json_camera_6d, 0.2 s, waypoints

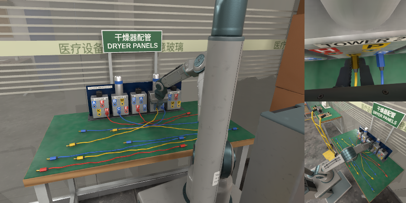R 29 44 1245, -14 65 75, 96 -9 26, 14. Camera 535, 1 -93 -36
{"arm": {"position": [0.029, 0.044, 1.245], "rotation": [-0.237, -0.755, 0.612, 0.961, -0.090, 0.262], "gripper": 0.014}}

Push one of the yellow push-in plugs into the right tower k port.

{"arm": {"position": [0.029, 0.045, 1.245], "rotation": [-0.228, -0.770, 0.596, 0.963, -0.086, 0.256], "gripper": 0.000}}
